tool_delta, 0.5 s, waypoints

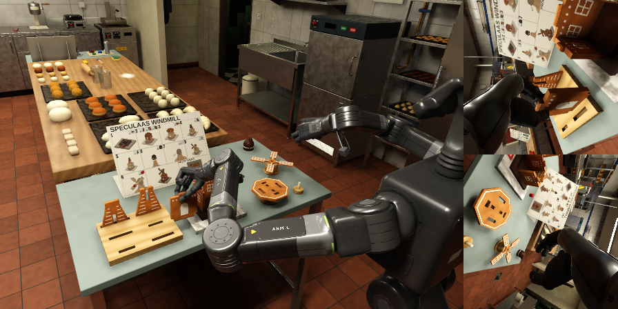R 301 514 1086, 11 58 81, -99 17 1, 38, tips 15 20 124, 24 73 125, 7 73 125, -10 40 66, -21 39 60. L -146 652 882, -58 74 -35, 52 1 -86, 5, tips 15 -35 125, 24 -54 126, 7 -55 125, -10 -42 56, -22 -42 51. Base. Camera 812, 2 48 88, 100 -4 0

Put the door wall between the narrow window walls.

R500500500500500500499t500500501i500500500m500500500r500500500l500500500 L596495428499500500495t501485495i498508497m499506497r500500500l500500500 B500500500
